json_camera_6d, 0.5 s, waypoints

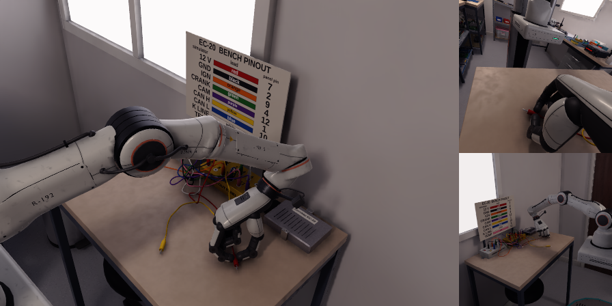R 15 275 968, -3 95 30, -99 2 -15, 0, tips 25 55 153, 26 80 156, 9 64 89, -14 61 79, -31 59 72. Base. Camera 778, 6 -82 -57
{"arm": {"position": [0.015, 0.275, 0.968], "rotation": [0.150, 0.303, -0.941, -0.988, 0.015, -0.153], "gripper": 0.000, "thumb": [0.025, 0.055, 0.153], "index": [0.026, 0.080, 0.156], "middle": [0.009, 0.064, 0.089], "ring": [-0.014, 0.061, 0.079], "little": [-0.031, 0.059, 0.072]}, "base": [0.000, 0.000, 0.000]}

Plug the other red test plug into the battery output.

{"arm": {"position": [0.005, 0.222, 0.945], "rotation": [-0.045, 0.602, -0.797, -0.988, -0.143, -0.052], "gripper": 0.000, "thumb": [0.028, 0.077, 0.141], "index": [0.030, 0.059, 0.143], "middle": [0.009, 0.064, 0.088], "ring": [-0.014, 0.061, 0.078], "little": [-0.030, 0.059, 0.073]}, "base": [0.000, 0.000, 0.000]}
